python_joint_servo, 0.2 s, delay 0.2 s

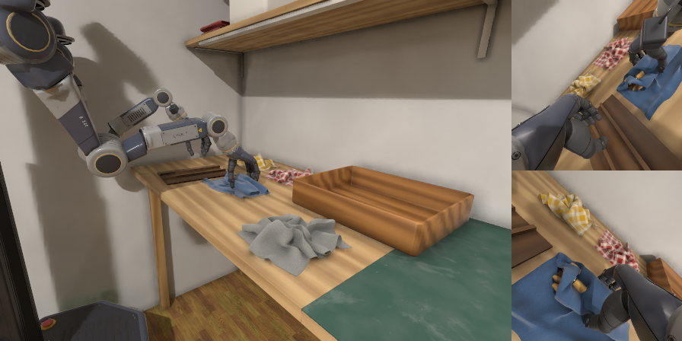R joints -38 35 39 71 -14 -64 -12, 597 -64 777, -1 0 -100, 98 21 -1, 51, tips 15 12 124, 21 78 125, 4 78 125, -13 76 122, -28 74 109. L joints 4 18 -12 105 2 -86 4, 506 145 853, 0 0 -100, -99 11 0, 30, tips 15 -24 124, 21 -70 126, 4 -69 125, -12 -69 121, -27 -71 110. Torso joints 554. Base. Camera 226 -893 1070, 44 86 -27, 89 -46 1
right.servo_j([-0.666, 0.610, 0.677, 1.248, -0.243, -1.113, -0.216])
right.gripper.move(0.051)
right.move_thumb(0.015, 0.012, 0.124)
right.move_index(0.021, 0.078, 0.125)
right.move_middle(0.004, 0.078, 0.125)
right.move_ring(-0.013, 0.076, 0.122)
right.move_little(-0.028, 0.074, 0.109)
left.servo_j([0.063, 0.319, -0.213, 1.828, 0.039, -1.493, 0.062])
left.gripper.move(0.030)
left.move_thumb(0.015, -0.024, 0.124)
left.move_index(0.021, -0.070, 0.126)
left.move_middle(0.004, -0.069, 0.125)
left.move_ring(-0.012, -0.069, 0.121)
left.move_little(-0.027, -0.071, 0.110)
torso.move(0.554)
base.move(0.000, 0.000, 0.000)

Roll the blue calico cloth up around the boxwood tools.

right.servo_j([-0.663, 0.614, 0.676, 1.239, -0.244, -1.108, -0.216])
right.gripper.move(0.036)
right.move_thumb(0.015, 0.025, 0.123)
right.move_index(0.021, 0.070, 0.124)
right.move_middle(0.004, 0.075, 0.125)
right.move_ring(-0.013, 0.075, 0.121)
left.move_ring(-0.012, -0.070, 0.121)
